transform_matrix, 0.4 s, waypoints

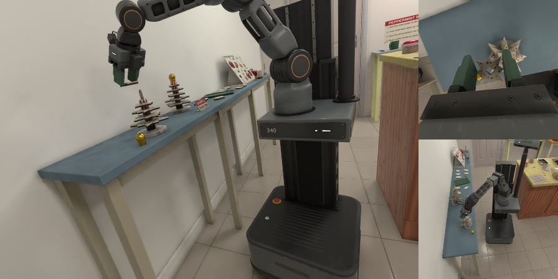R 478 -406 1066, 4 -55 -84, -100 -6 -1, 43. Base. Camera 896 237 1042, -73 -60 -32, -57 80 -20
matrix: 0.048 -0.998 0.042 0.478 -0.835 -0.063 -0.547 -0.406 0.548 -0.009 -0.836 1.066; gripper: 0.043
base: 0.000 0.000 0.000

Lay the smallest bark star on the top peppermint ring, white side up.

matrix: 0.016 -1.000 0.018 0.442 -0.837 -0.024 -0.547 -0.410 0.547 -0.006 -0.837 1.053; gripper: 0.042
